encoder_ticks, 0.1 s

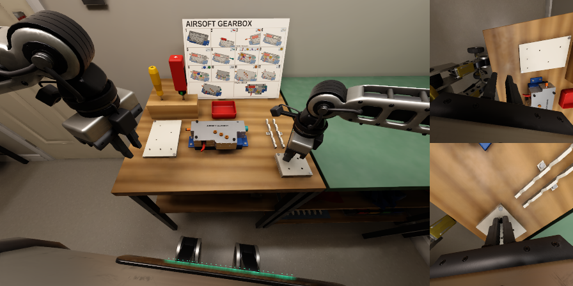R joints 87 49 -102 112 -97 78 -3, 399 -191 36, 0 0 -100, 92 -39 0, 8. L joints 87 65 -77 137 -84 98 -34, 300 220 152, 0 0 -100, 96 -27 0, 19. Torso joints 369. Base. Head 6 52. Camera 115 8 435, 61 6 -79, 11 -99 0
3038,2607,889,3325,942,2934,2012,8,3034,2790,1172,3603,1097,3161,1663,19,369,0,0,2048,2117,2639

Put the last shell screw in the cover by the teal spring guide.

3043,2608,893,3328,948,2939,2012,0,3034,2791,1172,3603,1097,3161,1663,20,369,0,0,2048,2116,2639
